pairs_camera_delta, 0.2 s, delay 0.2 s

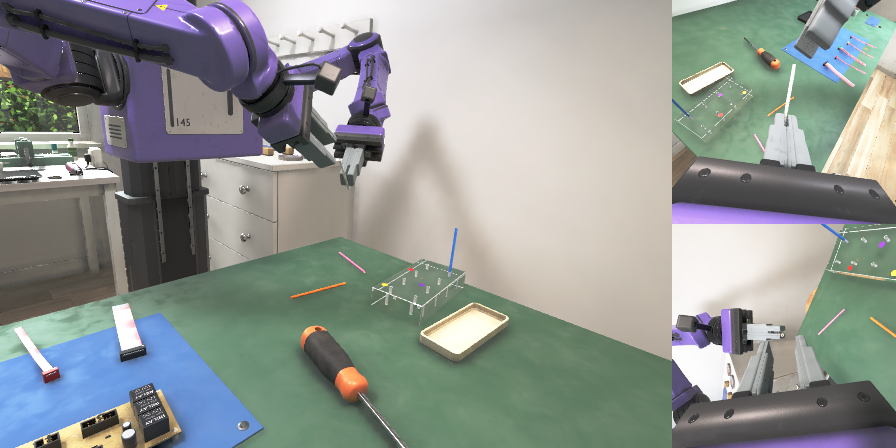R -18 -115 556, 49 37 79, -3 91 -40, 30. L 22 -87 657, -24 75 -61, -97 -12 23, 3. Camera 267, 5 -96 -29

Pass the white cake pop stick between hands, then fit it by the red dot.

R: position x=+6 y=-2 z=+4 rotation rx=+1.3 ry=-0.1 rz=+0.6 | L: position x=-1 y=+0 z=+0 rotation rx=-0.1 ry=-0.1 rz=+0.1 grip=-3
